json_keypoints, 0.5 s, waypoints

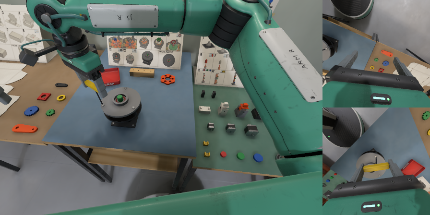R 484 152 190, 1 0 -100, 68 73 0, 71. L 421 400 236, 0 0 -100, 0 100 0, 110. Base. Camera 131 -8 491, 63 -9 -77, -14 -99 0
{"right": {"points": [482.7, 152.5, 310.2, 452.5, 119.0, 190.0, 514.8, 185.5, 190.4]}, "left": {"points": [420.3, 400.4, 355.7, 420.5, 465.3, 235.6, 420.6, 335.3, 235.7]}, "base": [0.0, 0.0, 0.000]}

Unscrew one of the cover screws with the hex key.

{"right": {"points": [483.7, 150.3, 310.0, 446.9, 165.1, 189.8, 522.6, 136.2, 190.3]}, "left": {"points": [420.4, 400.4, 355.6, 420.6, 465.4, 235.6, 420.7, 335.4, 235.6]}}
